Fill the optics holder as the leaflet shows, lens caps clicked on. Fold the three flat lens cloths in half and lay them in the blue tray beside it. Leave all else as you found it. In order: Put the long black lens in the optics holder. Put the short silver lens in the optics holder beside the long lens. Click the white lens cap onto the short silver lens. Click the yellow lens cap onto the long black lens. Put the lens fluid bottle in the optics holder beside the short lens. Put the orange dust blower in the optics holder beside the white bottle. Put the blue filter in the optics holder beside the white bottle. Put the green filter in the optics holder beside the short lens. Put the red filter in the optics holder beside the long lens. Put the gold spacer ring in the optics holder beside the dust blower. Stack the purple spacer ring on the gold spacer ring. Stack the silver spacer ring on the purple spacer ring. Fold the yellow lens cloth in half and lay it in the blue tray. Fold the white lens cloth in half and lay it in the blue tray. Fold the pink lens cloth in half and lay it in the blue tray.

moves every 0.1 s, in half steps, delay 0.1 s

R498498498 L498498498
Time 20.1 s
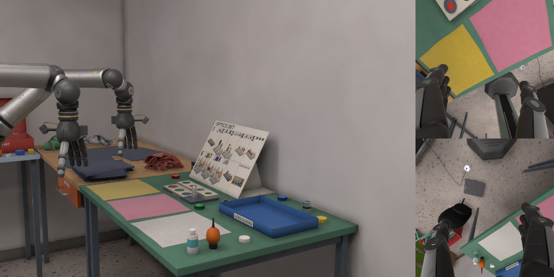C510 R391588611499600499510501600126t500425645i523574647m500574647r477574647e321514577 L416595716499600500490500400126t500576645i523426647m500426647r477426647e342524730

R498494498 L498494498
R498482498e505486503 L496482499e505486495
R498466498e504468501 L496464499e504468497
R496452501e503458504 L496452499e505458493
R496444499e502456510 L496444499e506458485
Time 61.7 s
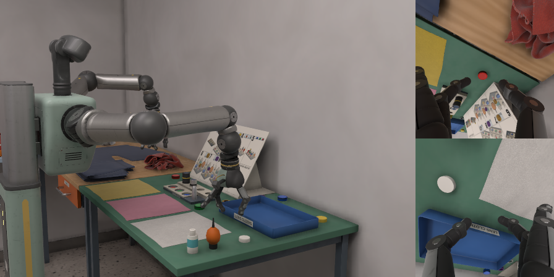C510 R520627620505599510414499552048t500466645i523596635m500532646r477600631e455551572 L443609810518597487558500582051t500535645i523398629m500466647r477398629e355531820

R515518436e493506493
R516518440e495506495
R515516447e499514496
R511516458e502510502
R507514468
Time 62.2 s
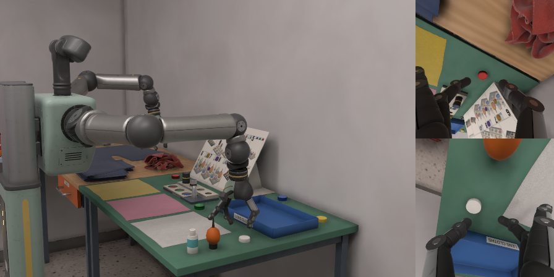C510 R525632604505599509415499553048t500466645i523596635m500532646r477600631e454554570 L443609810518597487558500582051t500535645i523398629m500466647r477398629e355531820

R507508483
R503506491
hold
hold
hold
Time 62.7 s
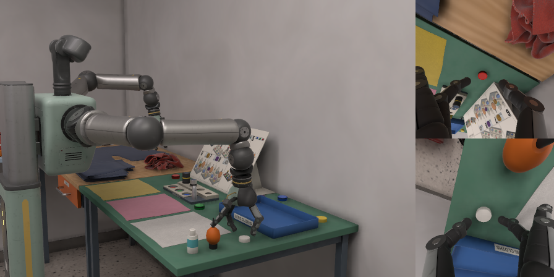C510 R526634600505599509415500553048t500466645i523596635m500532646r477600631e454554570 L443609810518597487558500582051t500535645i523398629m500466647r477398629e355531820

hold
hold
R496496503
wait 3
R498504500
R500512500
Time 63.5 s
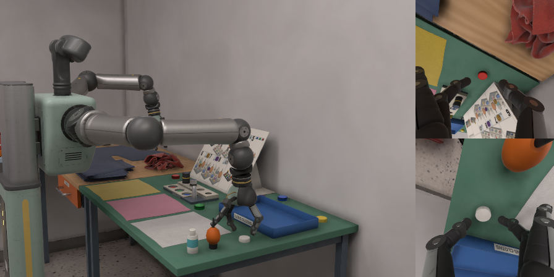C510 R526635600505599509415500553048t500466645i523596635m500532646r477600631e454554570 L443609810518597487558500582051t500535645i523398629m500466647r477398629e355531820

R500514500
R500512500
R500510500
R498510500
R498508500
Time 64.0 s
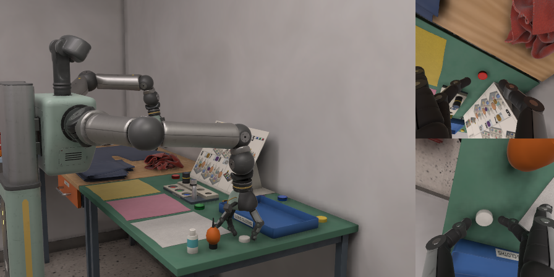C510 R527639600505599509415500553048t500466645i523596635m500532646r477600631e454555571 L443609810518597487558500582051t500535645i523398629m500466647r477398629e355531820

R498506500
R498504500
hold
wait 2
Rt500503500i500507494m500497500r500502498
Rt500505500m500495500
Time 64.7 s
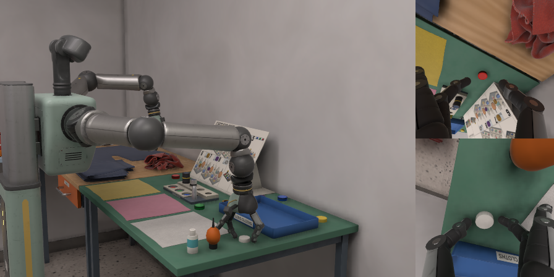C510 R527640600505599509415500553048t500466645i523596635m500532646r477600631e454555571 L443609810518597487558500582051t500535645i523398629m500466647r477398629e355531820

hold
Rt500505500i500503497m500495500
Rt500505500m500495500
Rt500505500
Rt500505500m500496500
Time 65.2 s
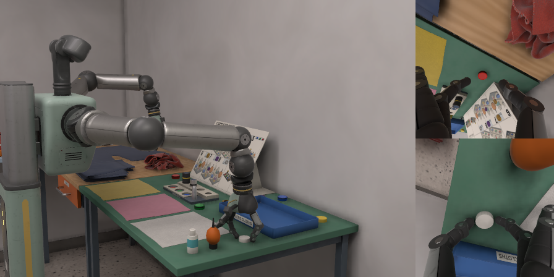C510 R527640600505599509415500553035t500472645i523600632m500525646r477600632e454555571 L443609810518597487558500582051t500535645i523398629m500466647r477398629e355531820

Rt500505500m500496500
R496500501t500501500m500499500
Rt500506498i500502498m500491497r500502499
Rt500511496i500499501m500482494r500498501
R498500500t500515495i500495504m500478492r500495504
Ri500494505r500494505
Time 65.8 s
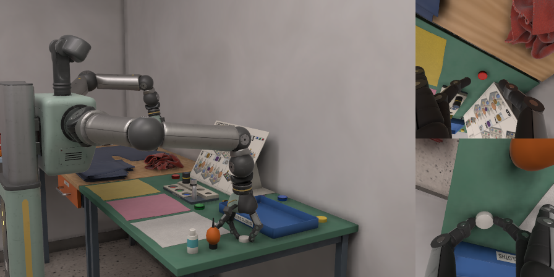C510 R527640600505599509415500553029t500475644i523597634m500522646r477598633e454555571 L443609810518597487558500582051t500535645i523398629m500466647r477398629e355531820

Rt500515495i500494505m500479492r500494505
Ri500495504r500493505
hold
Ri500498502
R496496501r500496502
R496490501
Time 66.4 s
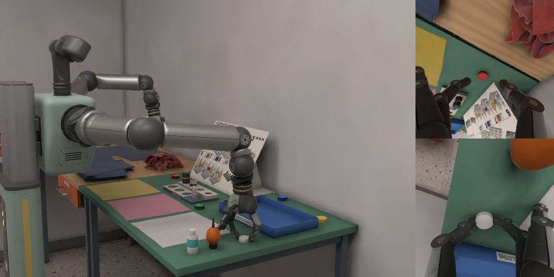C510 R527640600505599509415500553029t500475644i523590639m500522646r477589640e454555571 L443609810518597487558500582051t500535645i523398629m500466647r477398629e355531820

R498484500t500513496m500482494r500495503
R498482500t500508498m500489497r500494503
R498484500t500507499i500501500m500491498
R498486500
R498488500m500490497r500497501
